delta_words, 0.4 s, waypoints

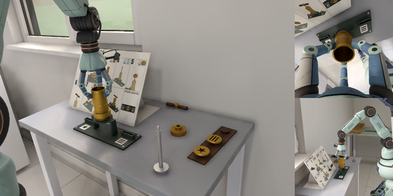R -200 299 796, 1 100 1, 1 1 -100, 45, tips 0 -31 146, 27 15 146, -26 16 146. Base. Camera 470, -3 39 92, 100 8 0

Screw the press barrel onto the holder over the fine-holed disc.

R left 1 down 1 near 1 cw 1 open 2t500498500i502501500m498501500
